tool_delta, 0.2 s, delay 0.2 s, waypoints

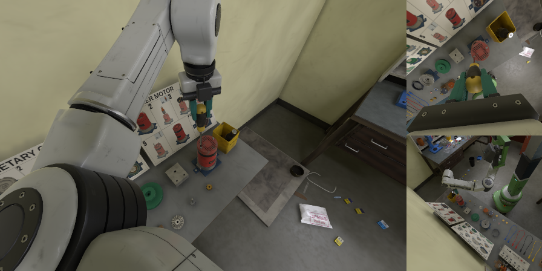R -8 301 319, 0 100 -1, 96 0 28, 31. Base. Head -6 52. Camera 651, 0 79 62, 100 0 0

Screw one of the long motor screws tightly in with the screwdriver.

R500499496500500396491 B500500500 E498500
